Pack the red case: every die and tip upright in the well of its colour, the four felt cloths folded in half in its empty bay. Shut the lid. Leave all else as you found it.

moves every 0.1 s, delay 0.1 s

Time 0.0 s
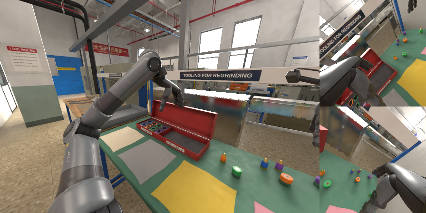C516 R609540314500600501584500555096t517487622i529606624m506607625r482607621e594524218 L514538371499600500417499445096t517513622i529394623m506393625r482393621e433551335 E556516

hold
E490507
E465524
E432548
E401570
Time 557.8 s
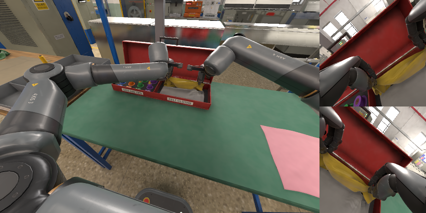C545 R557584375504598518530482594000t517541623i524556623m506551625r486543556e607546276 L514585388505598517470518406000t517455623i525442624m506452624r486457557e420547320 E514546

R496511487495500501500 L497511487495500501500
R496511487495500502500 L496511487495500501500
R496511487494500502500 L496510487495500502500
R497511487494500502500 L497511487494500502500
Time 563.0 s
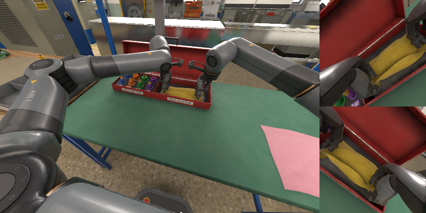C545 R552589359490596473529529591020t517528623i525565625m506565625r487540566e604547279 L509590372491596473471471409020t516472623i525435624m506435625r487460567e424543321 E514546

R500489499496500501500 L500488499496500501500e505492501
R500492500497500501500 L500491500e504496501
R500496500
L500499500499500500500
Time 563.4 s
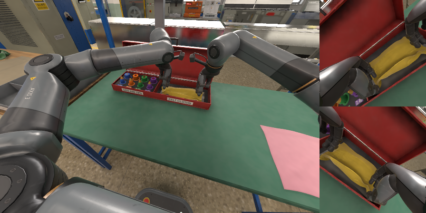C545 R552585358489594469528533590020t517528623i525565625m506565625r487540566e603545280 L509586372490595469471468410020t516472623i525435624m506435625r487460567e425541321 E514546

hold
hold
R500499500500499500500t500497500i500503500m500503500 L500499500500501500500t500503500i500496500m500496500
R499499501t500491500i501509500m500509500 L501499500t500509500i501491500m500491500
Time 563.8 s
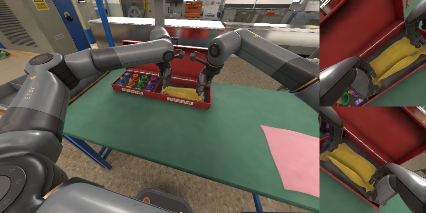C545 R552585358489594469528533590020t517528623i525565625m506565625r487540566e603545280 L509586371490594468471467410020t516472623i525435624m506435625r487460567e426541321 E514546

R498499502500498500500t500486500i501514500m500514500 L502498501500502500500t500514500i501486500m500486500
R498498502499497500500t500483500i502517500m500517500 L503498501500503501500t500517500i502483500m500483500
R498497503499497500500t500487500i501513500m500513500 L503498501499503501500t500513500i501487500m500487500
R498497503499497500500 L502498501499502500500
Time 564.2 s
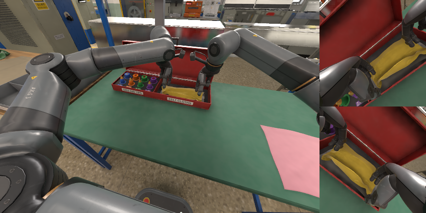C545 R551584359490594468525534591051t517513624i527581625m506581625r487540566e602545281 L510585372488594468468466411052t516487624i527419624m506419625r487460567e427541322 E514546

R497498502499496500500 L502497501499502500500
R497498502499496500500 L503497500499503500500
R498497502499497500500t500499500 L503497500499503501500
R498497502499497500500 L503497501499503501500
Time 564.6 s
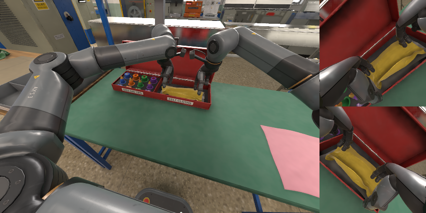C545 R550583360491594466520535591061t517508623i527586625m506586625r487540566e600545283 L511584372486594467465465413062t516492623i527414624m506414625r487460567e429540322 E514546

R498498503499497500500 L503497501499503500500
R497498503500497500500 L503498501499503500500
R497498502500496500500 L503498501
R498497502499496500500 L503497500500503500500
